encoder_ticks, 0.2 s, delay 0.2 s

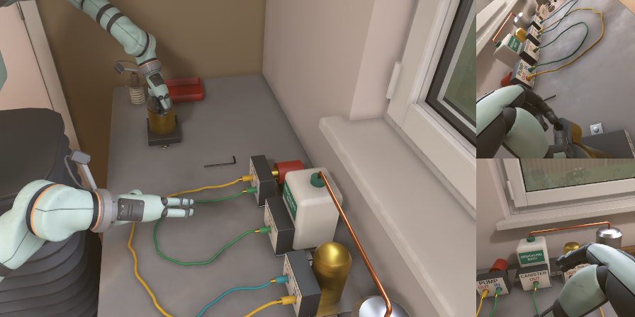R joints -13 39 1 138 50 -59 88, 382 -240 245, 36 70 -62, 89 -45 2, 81, tips 13 -10 103, 18 89 104, 3 90 105. L joints 38 76 -66 108 98 -34 -23, 392 270 110, -1 2 -100, -48 87 2, 5, tips 14 -27 90, 15 -52 91, 5 -36 62. Torso joints 309. Base. Camera 404 -759 751, 16 76 -63, 98 -20 1
1896,2489,2060,3617,2617,1375,3044,81,13,-10,103,18,89,104,3,90,105,2482,2911,1302,3276,3165,1657,1788,5,14,-27,90,15,-52,91,5,-36,62,309,0,0,2048

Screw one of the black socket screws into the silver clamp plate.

1895,2489,2059,3615,2617,1377,3042,81,13,-10,103,18,89,104,3,90,105,2244,2818,1551,3413,2582,1422,2681,5,14,-27,90,14,-52,92,5,-36,62,310,0,0,2048
